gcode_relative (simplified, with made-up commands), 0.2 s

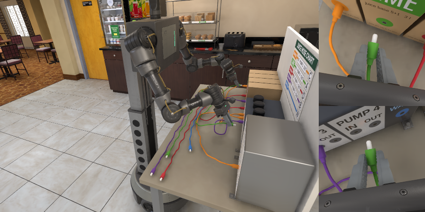R 525 -113 101, 51 -7 -85, -15 -99 -1, 17. L 523 483 102, 48 23 -85, 17 -97 -17, 17. Base. Camera 561 -1073 715, -39 79 -47, 91 41 -7

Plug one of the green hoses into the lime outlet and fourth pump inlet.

T1 G91 G1 X6.8 Y11.1 Z-22.5 A0.1 B2.7 C4.7 S0.0
T2 G91 G1 X7.8 Y0.0 Z-21.8 A0.8 B3.0 C-5.0 S0.0
